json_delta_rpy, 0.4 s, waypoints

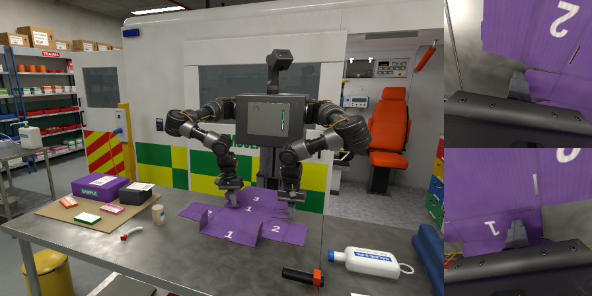R 392 -82 25, 0 19 -98, -2 -98 -19, 0. L 397 185 16, 0 6 -100, -2 -100 -6, 0. Base. Camera 1427 314 586, -88 -39 -26, -40 92 -1

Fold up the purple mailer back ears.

{"right": {"position": {"x": -0.4, "y": 1.6, "z": -6.3}, "rotation": {"roll": 0.4, "pitch": -0.3, "yaw": 0.0}}, "left": {"position": {"x": -0.3, "y": -30.1, "z": 45.0}, "rotation": {"roll": -1.4, "pitch": -0.2, "yaw": 0.0}}}
